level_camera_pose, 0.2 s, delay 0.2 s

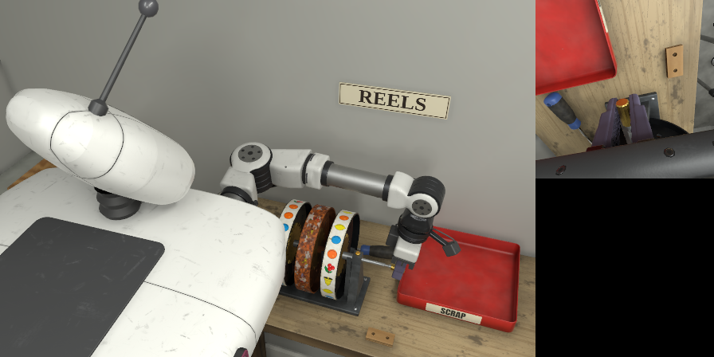R 242 885 804, -13 99 6, -38 0 -92, 13. Base. Camera 1009, -3 60 80, 100 6 0
R560721451487599506462500408013 B500500500

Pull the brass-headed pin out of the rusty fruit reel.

R577721444488599506462500408000
